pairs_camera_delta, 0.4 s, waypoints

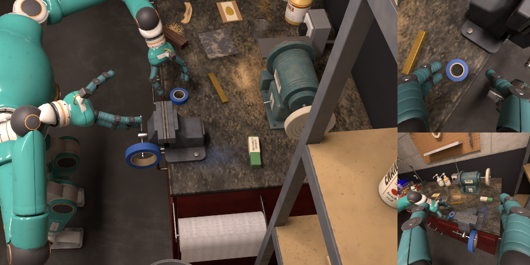R -189 -83 1168, 79 -25 56, 48 82 -30, 126, tips 0 -75 146, 12 74 147, -12 74 147. L -87 -162 1575, 30 79 53, -78 52 -34, 82, tips 0 50 146, 12 -49 147, -12 -49 146. Camera 2060, 3 -57 -82

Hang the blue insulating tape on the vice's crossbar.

R: position x=+0 y=+0 z=+0 rotation rx=+0.0 ry=+0.0 rz=+0.0 | L: position x=+11 y=-9 z=+4 rotation rx=+5.0 ry=-8.5 rz=+0.4 grip=+1 thumb thumb_x=+0 thumb_y=+0 thumb_z=+0 index index_x=+0 index_y=+0 index_z=+0 middle middle_x=+0 middle_y=+0 middle_z=+0
